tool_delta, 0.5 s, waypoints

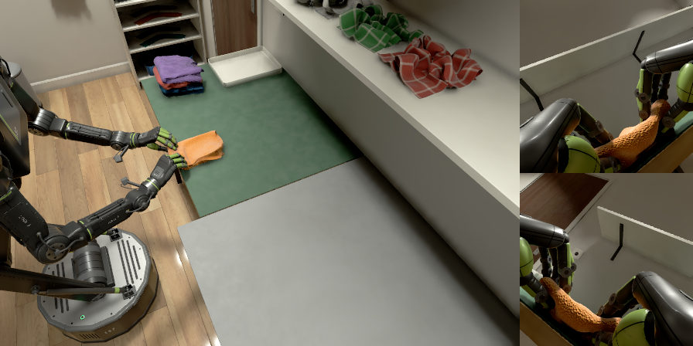R -304 968 892, 50 49 72, 28 -87 40, 6, tips 15 31 125, 23 52 126, 5 53 126, -13 48 122, -27 49 109. L -339 970 963, 87 49 -8, -49 87 4, 6, tips 15 -32 126, 21 -52 126, 5 -53 127, -13 -48 122, -28 -48 109. Base. Camera 1803, 0 76 65, 100 0 0

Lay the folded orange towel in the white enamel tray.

R451687507524500500494t503532487i497484493m500490495r500499500l500500500 L443316503477500500494t504467486i498518492m500510494r500500500l500500500 B500500500
